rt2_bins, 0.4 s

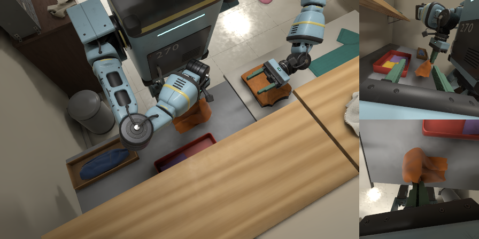R 227 -1 176, 0 0 -100, 30 -95 0, 3. L 322 215 250, -1 -100 -6, -100 1 1, 65. Base. Camera 610 -234 1045, -35 13 -93, 47 88 -6

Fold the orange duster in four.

0 139 115 172 128 128 172 248 128 128 129 120 129 128 104 128 128 128
